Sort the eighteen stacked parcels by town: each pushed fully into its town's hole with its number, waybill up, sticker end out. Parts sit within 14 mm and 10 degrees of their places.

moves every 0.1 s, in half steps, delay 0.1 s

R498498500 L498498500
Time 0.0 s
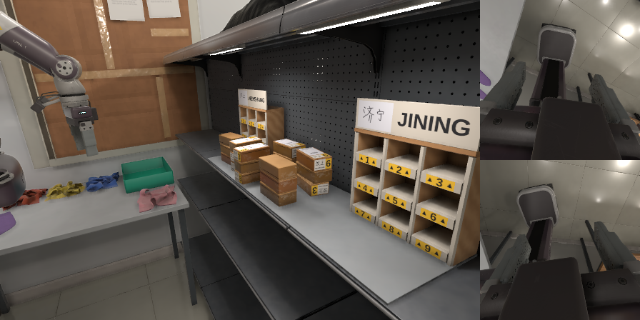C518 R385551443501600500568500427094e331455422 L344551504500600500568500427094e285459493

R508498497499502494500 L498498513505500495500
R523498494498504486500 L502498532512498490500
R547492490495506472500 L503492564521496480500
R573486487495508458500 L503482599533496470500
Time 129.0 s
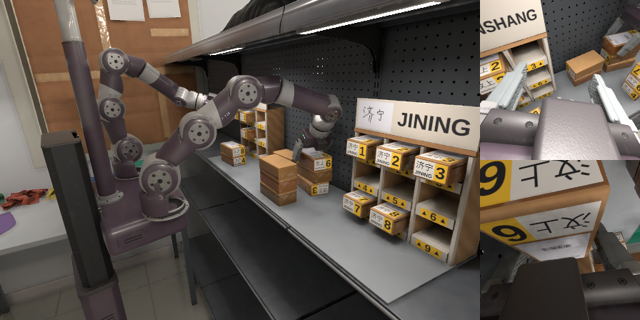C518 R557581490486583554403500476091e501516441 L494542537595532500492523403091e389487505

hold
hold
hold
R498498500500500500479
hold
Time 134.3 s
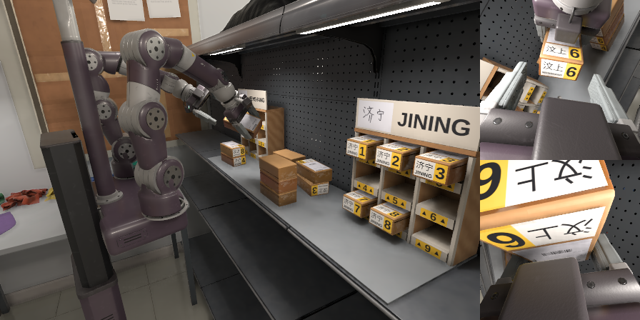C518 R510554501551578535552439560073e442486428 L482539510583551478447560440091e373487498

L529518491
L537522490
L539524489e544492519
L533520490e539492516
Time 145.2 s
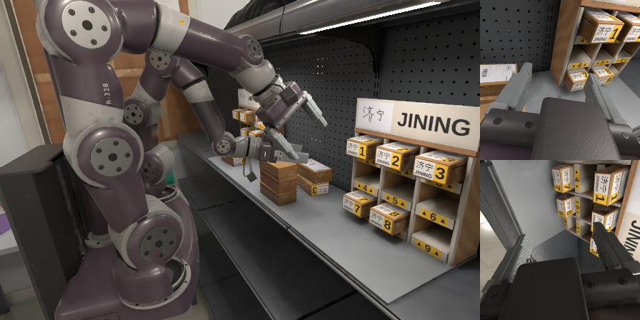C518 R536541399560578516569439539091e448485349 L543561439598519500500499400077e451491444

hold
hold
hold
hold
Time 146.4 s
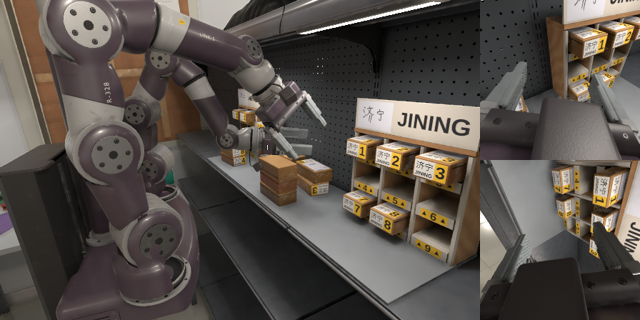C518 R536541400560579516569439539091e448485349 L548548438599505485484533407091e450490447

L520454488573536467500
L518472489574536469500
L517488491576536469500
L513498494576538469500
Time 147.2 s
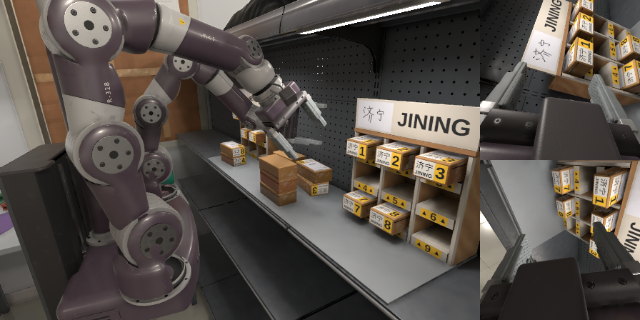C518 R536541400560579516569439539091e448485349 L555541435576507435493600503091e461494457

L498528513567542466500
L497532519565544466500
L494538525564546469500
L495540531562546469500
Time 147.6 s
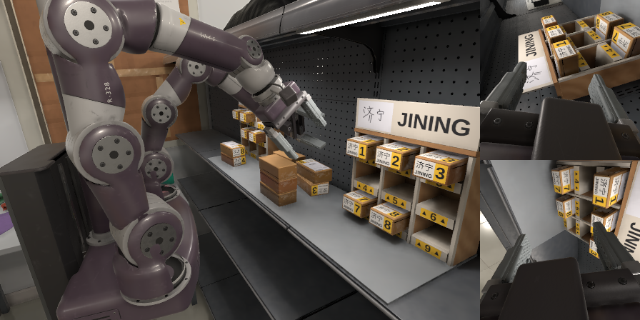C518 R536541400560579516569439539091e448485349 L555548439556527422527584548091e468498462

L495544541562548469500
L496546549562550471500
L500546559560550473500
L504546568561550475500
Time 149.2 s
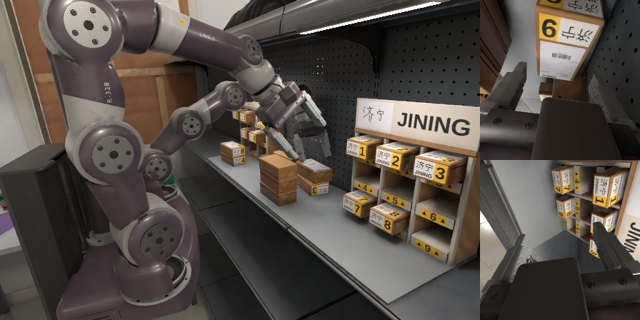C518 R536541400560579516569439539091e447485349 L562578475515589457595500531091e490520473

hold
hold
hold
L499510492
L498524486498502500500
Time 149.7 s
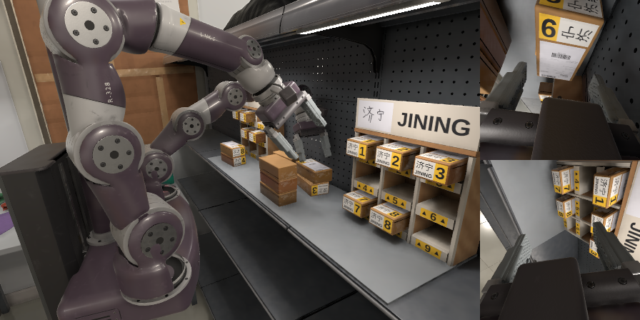C518 R536541400560579516569439539091e447485349 L562579475515589457595499531091e490520473

L501536480
L504542475
L504544475
L504540477
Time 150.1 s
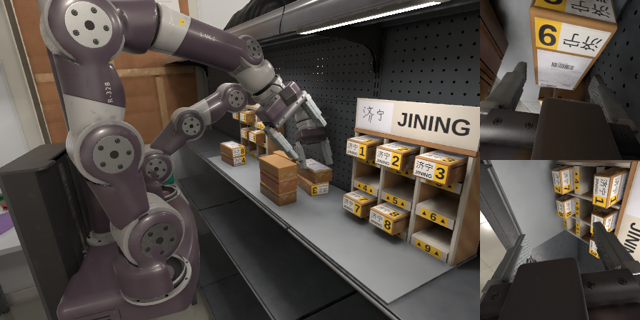C518 R536541400560579516569439539091e448485349 L563587470514589456595500531091e492522471

L503530483
L500520490
L499508494
hold
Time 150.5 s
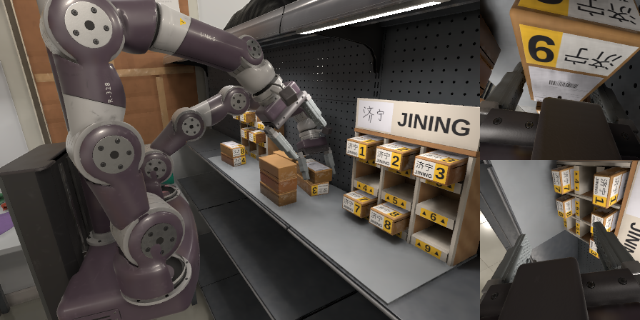C518 R536541400560579516569439539091e447485349 L564594467514589456595500531091e493523470

L498498498
hold
L498498498500500500479
hold
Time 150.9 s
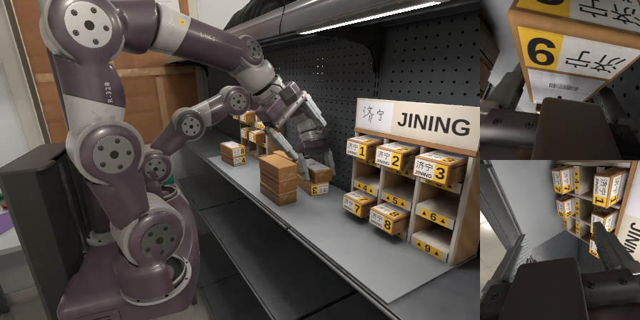C518 R536541400560579516569439539091e447485349 L564594467514589456595500531074e493523470

hold
hold
L498498500500500500496
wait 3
R513492502503502491500 L500476500
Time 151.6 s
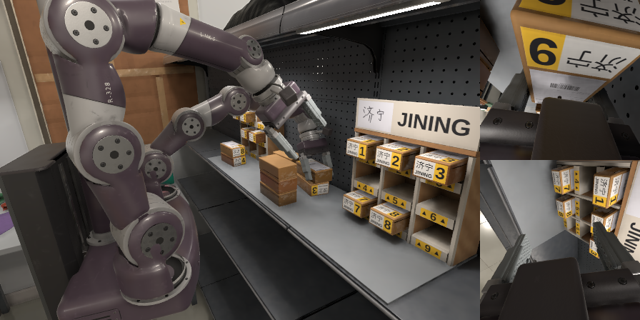C518 R536541400560579516569439539091e447485349 L564594467514589456595500531073e493523470

R534486508505502481500 L504450499500496498500
R556474521509498468500 L515430493498482490500
R569466535513494459500e521494517 L526420485495466483500
R560464553517484458500e526494520 L522426476487448484500
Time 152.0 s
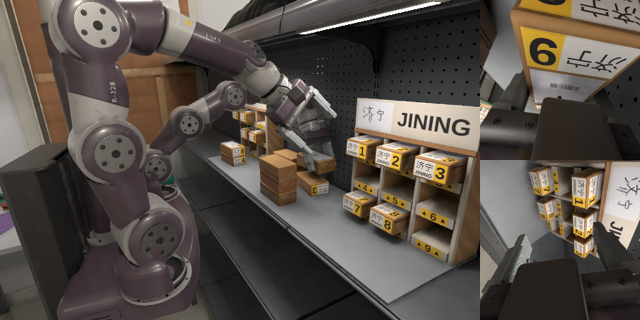C518 R548536405575563521555424535091e451485352 L567581466526587457590495543073e489516468

R548466567520474464500e526498520 L515438469480434489500
R523478571520464476500e521502517 L511444470472426491500
R494490568518456487500e514498510 L508446474466424492500e467472483
R470496550513458496500e500496500 L503452481466430494500
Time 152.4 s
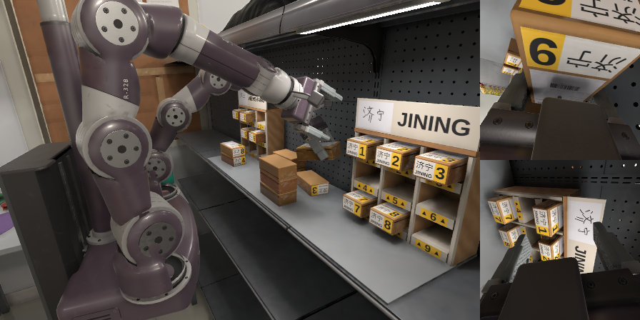C518 R554532420576545547532411534091e455484355 L571569460553576462555503583073e477504462

R453502520507470503500e484498491 L498464488475446496500
R439512500500478510500e473500482 L495472493479458498500
R442512494500482512500e471504483 L497474494479462496500e478472488
R440514492500482514500 L495474495477460496500
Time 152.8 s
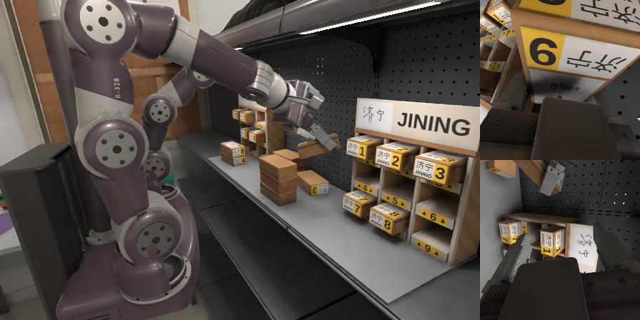C518 R543533422564547561529412537091e450484352 L571562458568568471522519596073e469498458

R421518491504484524500 L489468496467444496500
R408520496508486533500 L477460496454428494500
R422510505509492531500 L460462493446420495500
R450500515510498523500 L448470491444420495500
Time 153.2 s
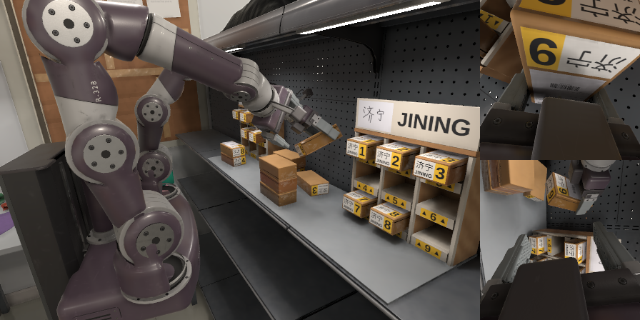C518 R527537421549555568543417536091e442485347 L566555458580558488477549584073e458492452

R476498512508500511500 L439484490442422496500
R493500505 L429494488440422496500
L418500486440422496500
Re500502500 L410500483442422494500e431486488
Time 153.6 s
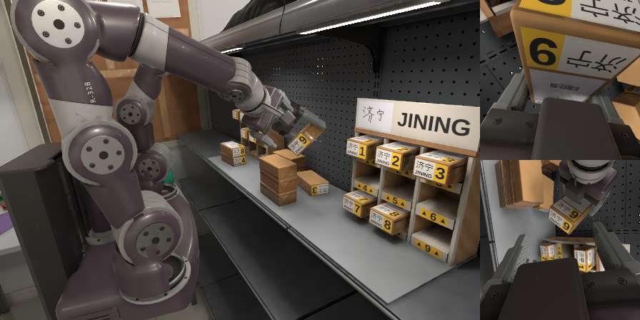C518 R524537423546555570547418533091e442485347 L551552455582555513444577529073e441490446

Re500504500 L407500480445426489500e442478494
Re500504500 L415498480451434488500e453480500
L436500483464452490500e466488504
Re500500500 L459500487479468494500e482492503
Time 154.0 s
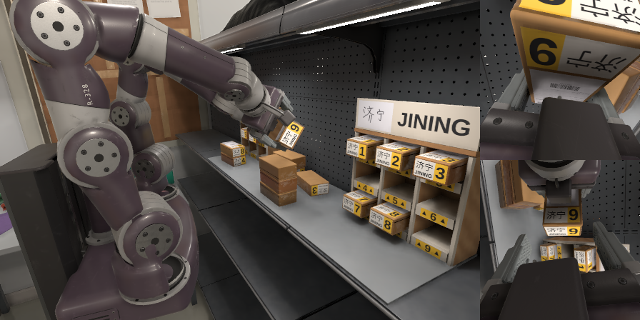C518 R524536423546555570547418533091e442485347 L533552451576557532450582473073e429487446

L483500493489484498500
L497500496
hold
hold
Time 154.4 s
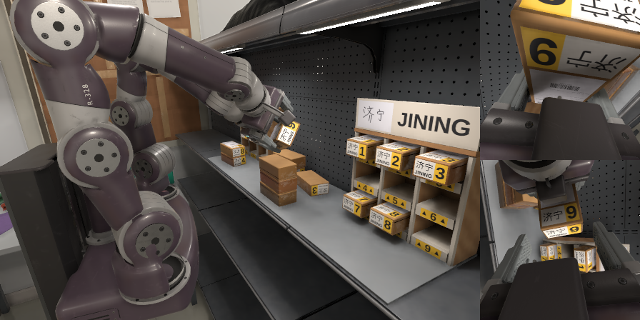C518 R524537423546555570547418533091e441486347 L530553451574558535453581466073e429486446

hold
hold
L502498500
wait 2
L500498500500500498500
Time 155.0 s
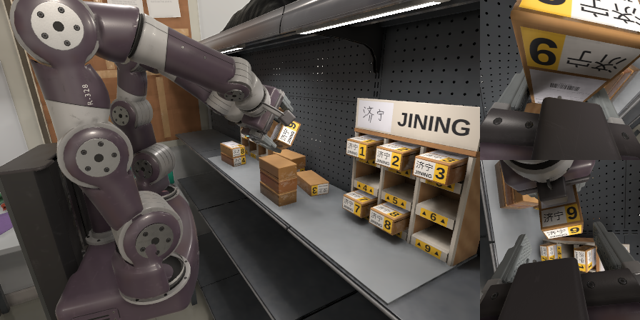C518 R524537423546555570547418533091e441485347 L531553451574558534453581466073e429486446

hold
Re498514498 Le494512501
R503500506 L500498498
R511504514
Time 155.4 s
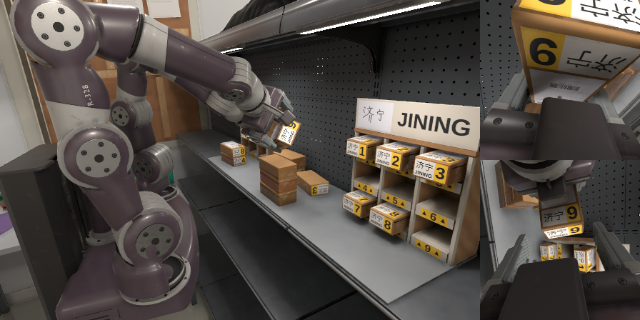C518 R524537423546555570547418533091e442487347 L531553451575557534453582466073e428488447

R516512524
R522522531502498500500
R522524533
R520524531500500500500e539492526 Le500502500
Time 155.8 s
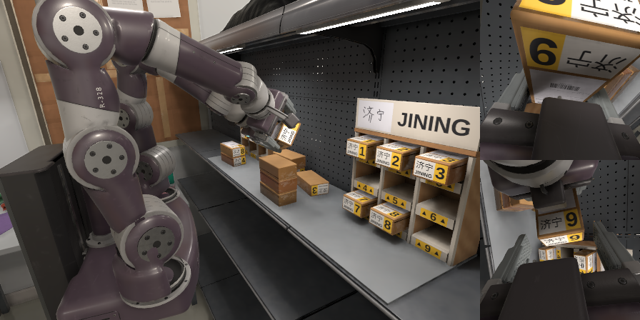C518 R528540429545554571546418533091e449486351 L531552450575557534453582466073e428488447

R515518526
R511512518
R506506509
hold
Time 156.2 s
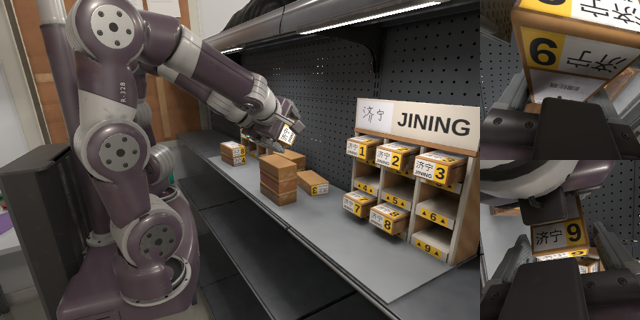C518 R531544434545555570547418534091e454486355 L531552451575557534453582466073e428488447

hold
hold
R498498498500500500479
hold
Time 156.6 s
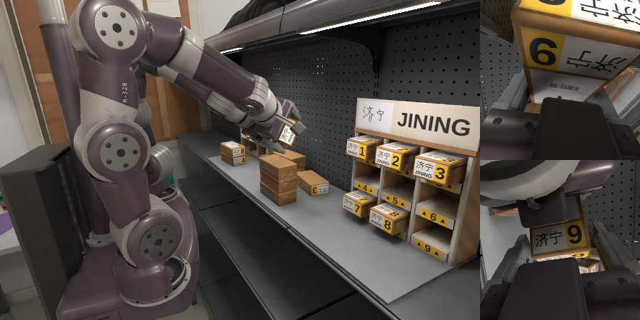C518 R531544434545554571547418533091e454486355 L531552450575557534453582466073e428488447

hold
hold
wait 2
L498498500500500500518
hold
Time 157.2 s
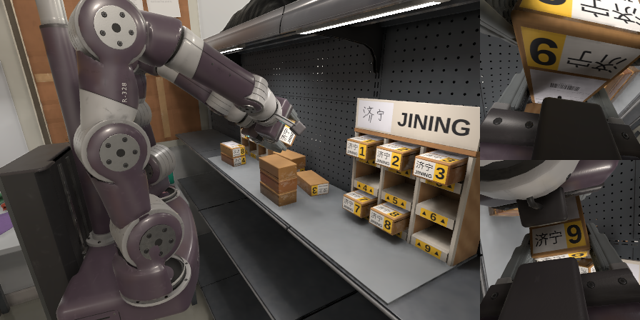C518 R531544434545554571547418533073e454486354 L531552450575557534453582466081e428488447

hold
L500500500
R500498500
hold
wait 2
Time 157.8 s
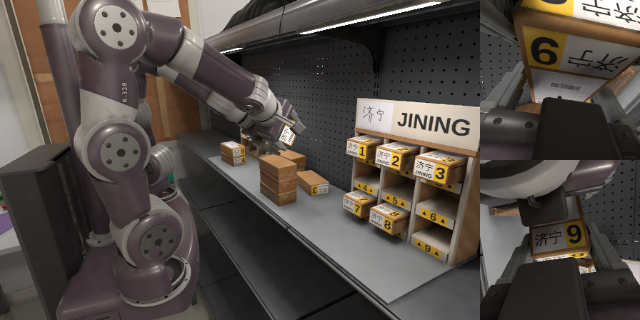C518 R531544434545555570547418534073e454486355 L531553451575557534453582466091e428488447

hold
hold
L498500500
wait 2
L496496499
L483486493
R498498498 L467474485
L454464482
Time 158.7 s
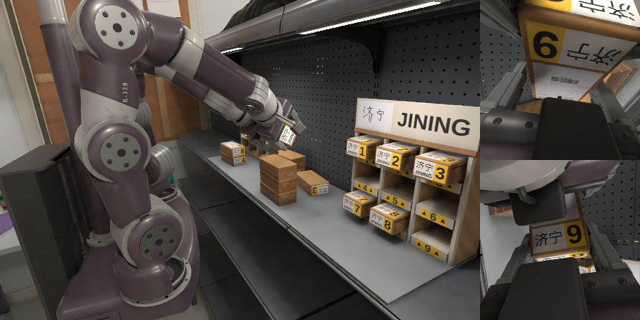C518 R531544434545555570547418534073e454486355 L527550449575557534453582466091e424487448

R497500496500502502500 L446464481500498500500
R502512486506508511500 L446486495499490504500
R507526468512516522500 L449516519496480511500
R520544442521532537500e507498505 L443552548494466521500
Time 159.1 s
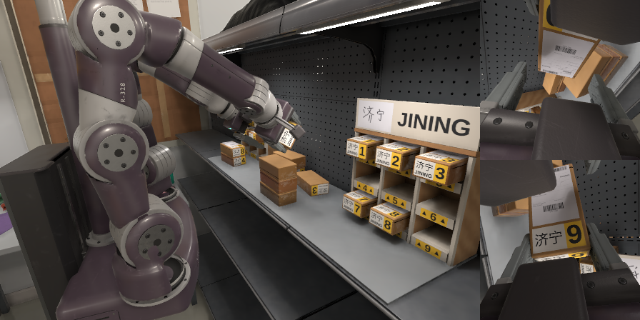C518 R532547430545555570555421527073e454486355 L516547449570560539453580462091e417487452

R535560419527546548500e516498509 L435580568489456528500
R550568404531558549500e528500511 L433590560473454529500
R557570397533566547500e538504510 L442582539453456524500e506500489
R558570390534570543500e544508507 L470558524438456507500
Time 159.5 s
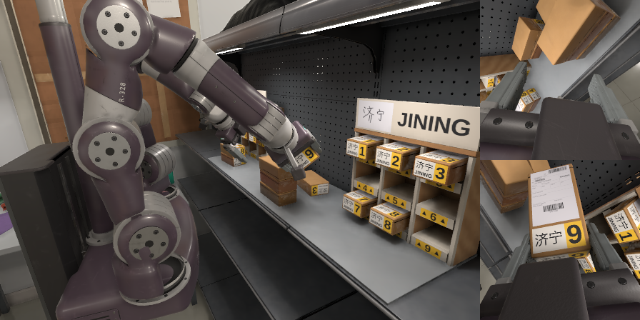C518 R542561411551557564582445483073e460486357 L502565460544580542456560433091e418486449

R556570389533570537500 L507530519431456486500
R552570389530566533500 L544502541438452468500
R550572388527564530500 L569482569448446456500
R547576386527564526500 L589462582462450448500
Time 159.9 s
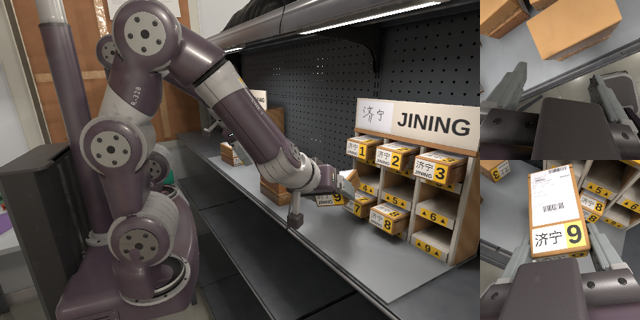C518 R553576387565558549572477434073e472489356 L510567469550584519495524403091e422485444

R546578391526560522500 L600444582478458443500
R557578409523552518500 L600424576492464441500
R568570437519540513500 L594410565500466441500
R567542474511522502500 L587398556504468438500
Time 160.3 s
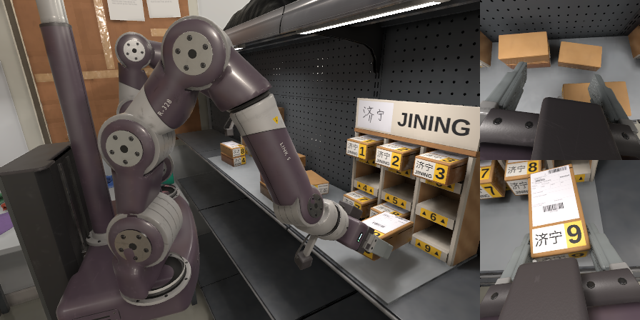C518 R566593368572560535544499410073e491498351 L532552486575560529530509405091e431485446

R556514505505506495500 L580388551507466438500
R529498513 L561388548508460440500
L543394547505454444500
L521420549498446454500
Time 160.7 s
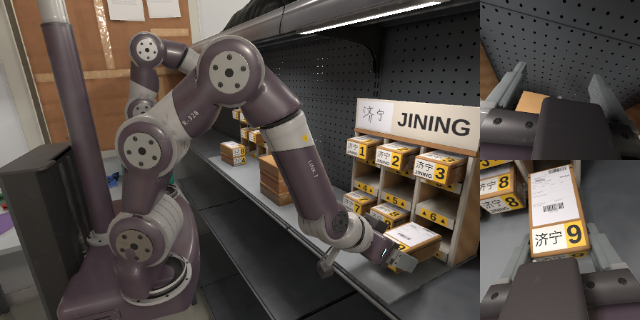C518 R574595369574558534541501409073e496501351 L546529498580524555558493419091e439485449

R498498500 L503452552493440463500
L490494550486434476500
L484532545480434487500
L478560536473436499500
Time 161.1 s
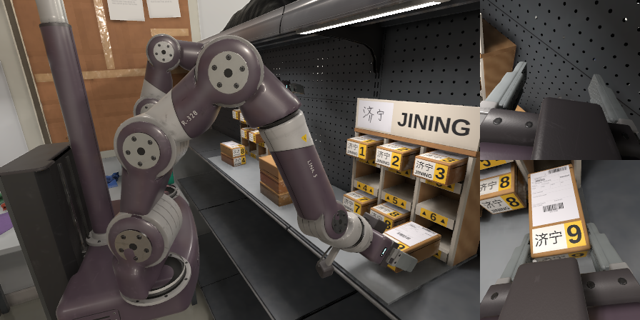C518 R574595369574558534541501409073e496501351 L544527510549519585586474456091e453488450

L474578525469438507500
L471590511466442514500
L471594497463446519500
L470596481459448521500
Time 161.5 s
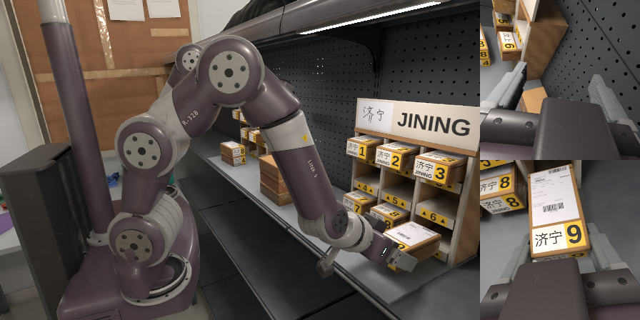C518 R574595369574558534541501409073e496501351 L538545514506544590598479504091e471495452

L472596468457452522500
L489594457452458518500
L514590453451464511500
L556578462457476495500
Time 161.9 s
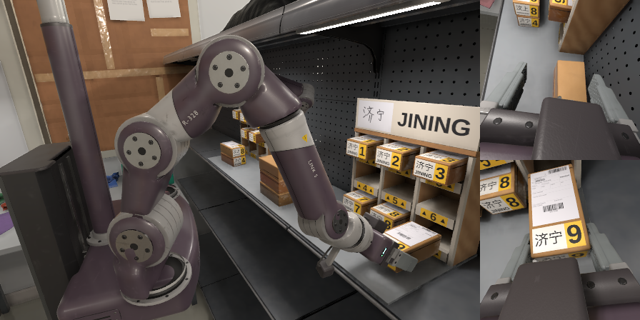C518 R574595369574558534541501409073e496501351 L536566505472570566592500539091e487508456

L588564479467488483500
L574552493479494485500
L543538505488498492500
L517518505495500495500
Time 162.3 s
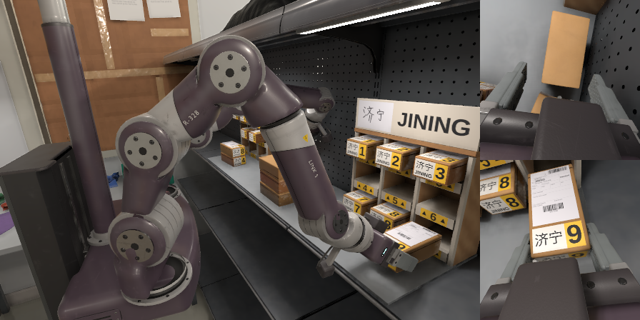C518 R574595369574558534541501409073e496501351 L551578503473582550589501546091e499525460

hold
hold
hold
R509496503
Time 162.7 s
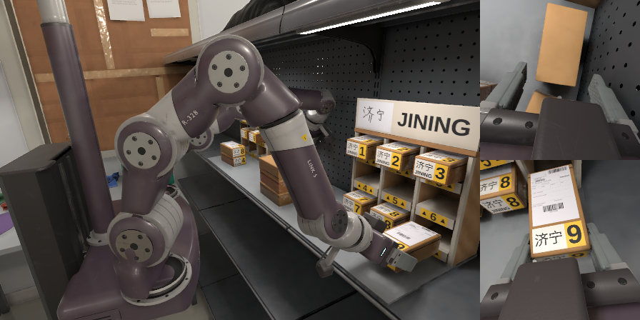C518 R574595369574558534541501409073e496501351 L551578503475583550589500546091e499525461

R517496505500500498500
R526496510
R531496515
R540496519
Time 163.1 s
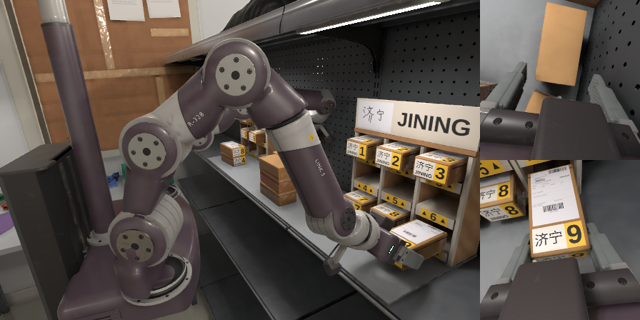C518 R580595371574558534541500409073e499503353 L552578503475583550589500545091e499525461

R546496520
R553498523
R553498525
R547498522
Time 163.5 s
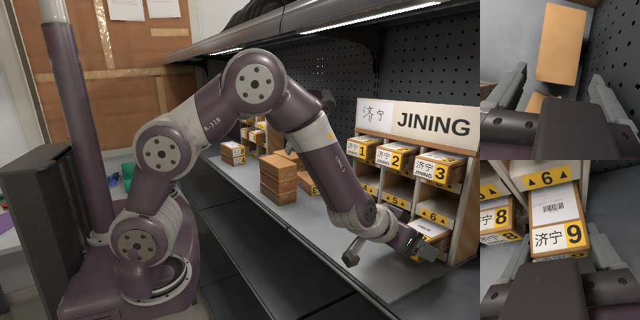C518 R591595376574558534541500409073e505507355 L552578503475583550589500545091e499525461

R538500518
R526500512
R516500507
hold
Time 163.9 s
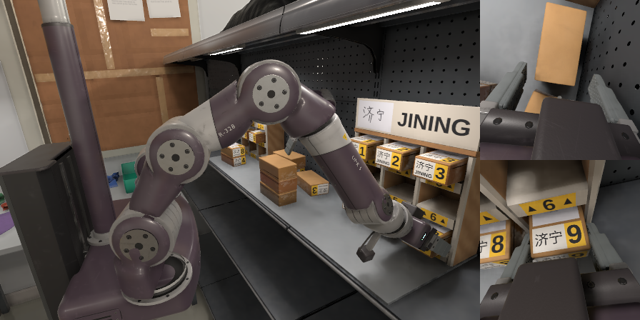C518 R598595379574558534541500409073e509510357 L552578503475583550589500545091e499525460

R500498502
hold
hold
R498498500500500500510
R498498500500500500509
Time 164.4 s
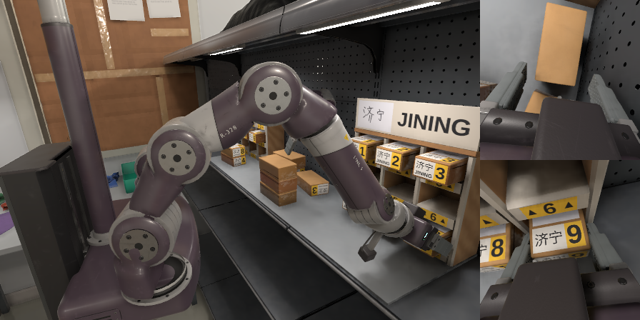C518 R598595379574558534541500409083e509510357 L552578503475583550589500545091e499525461

hold
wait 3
L491510508
L486524515
L484536523
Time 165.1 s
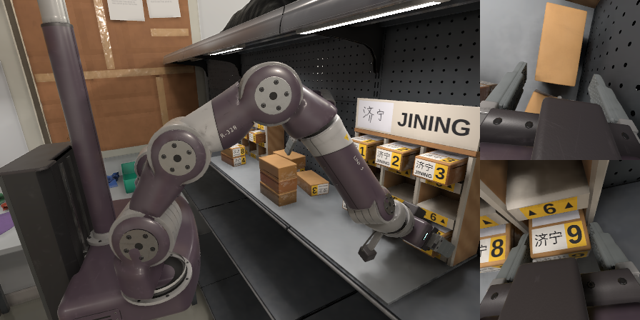C518 R598595379574558534541500409082e509510357 L551580504475583550589500545091e498524461

L482544527
L482544527500500500500
L484540525
L487532519
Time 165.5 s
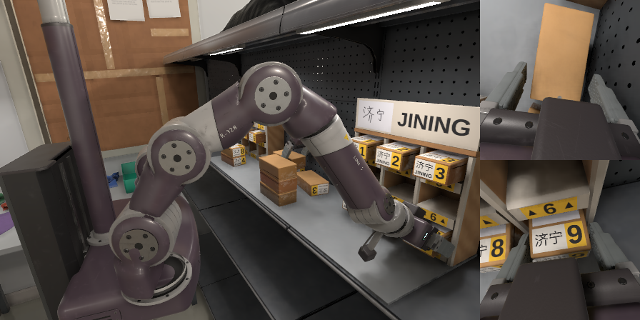C518 R598595379574558534541500409082e509510357 L548589510474583550589500546091e498525464

L492520512
L493508505
hold
hold
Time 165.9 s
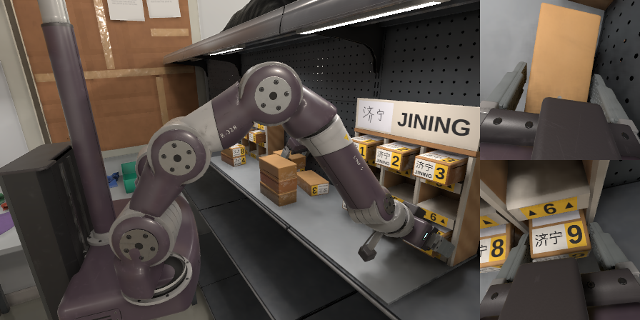C518 R598595379574558534541500409082e509510357 L546593512475583550589500546091e497525465

hold
L498498500500500500479
hold
hold
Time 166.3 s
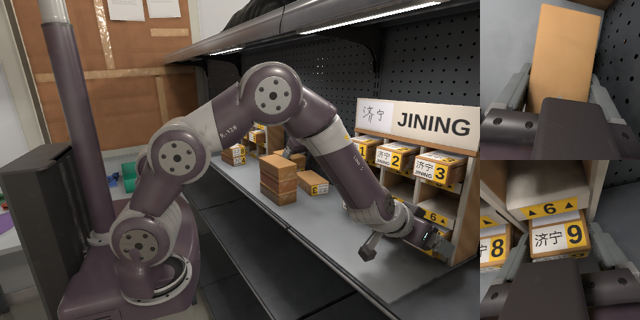C518 R598595379574558534541500409082e509510357 L547593512475583550589500546074e498525465

hold
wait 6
R476498490 L496478501
R456498479 L494458501
R438496472 L474446501503498504500
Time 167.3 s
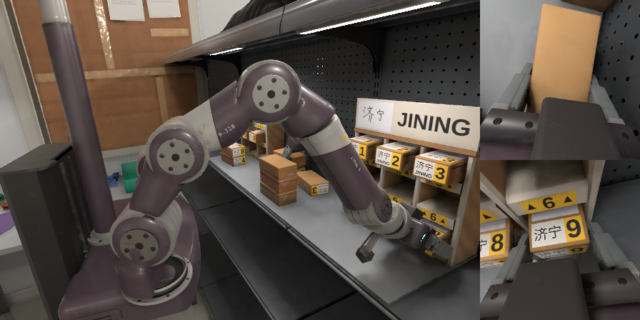C518 R594595377574558534541500409082e507508356 L546589513474583550589500545073e497523465

R428496474505502503500 L447444499506496509500
R413478493521502502500 L415440499511494518500
R402456519536498500500 L389436501517492528500
R402434545552492497500 L382424510524494530500
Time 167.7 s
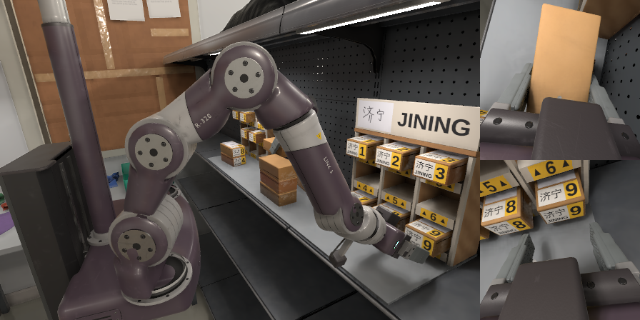C518 R577591376574553541541513410082e497501353 L530577513463575555587507549073e488512463

R405416563564488497500 L384412520531496529500
R404410569569482500500 L391404527539498526500
R404410567568478504500 L397402526543498523500
R401406562571476510500 L399398524547502522500
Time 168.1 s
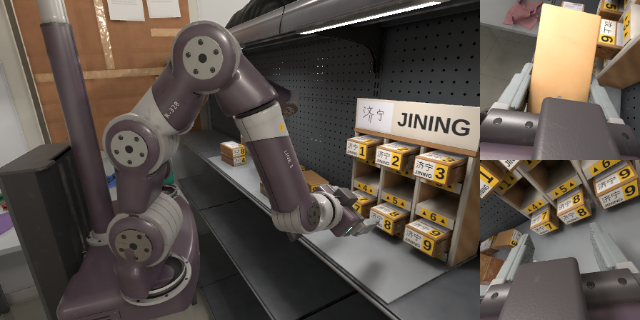C518 R556573389568527568549552430082e486495352 L506557518451550571585509552073e475500459

R398404556569472512500 L398396522548504522500
R393404551568468515500e464494500 L401392517550508522500
R394406545566464519500e466496504 L409392514553514523500
R404408541563462524500e477498506 L421390512557522523500e422468481
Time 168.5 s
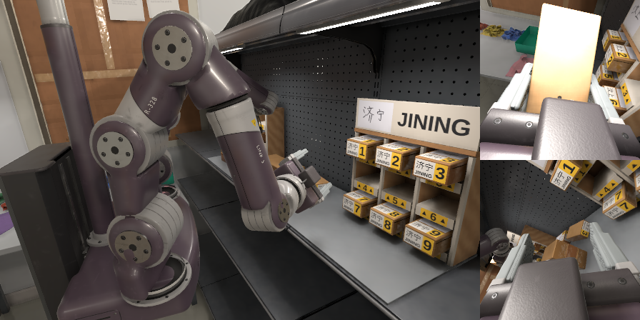C518 R534553400550496586551583475082e477493352 L486535522452513587587505548073e458492455

R421414536559462526500e491498508 L436394507557528523500e424470483
R450436529547468522500e500502510 L462410503553536523500e432480485
R475456521534478519500e501508508 L489426496549542524500e441490488
R492476510518488511500e503504506 L524448488543548525500
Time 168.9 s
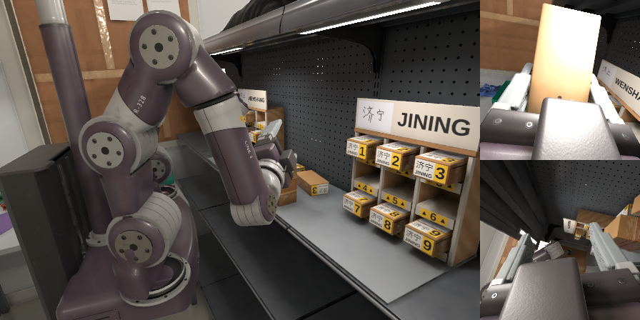C518 R523539406534473590536592515082e475493354 L477516523477471593597505526073e443487451

Re502502502 L555468478537552526500
R500498500 L579486466533554525500
L596498457530556523500e514510508
L606502445528558523500
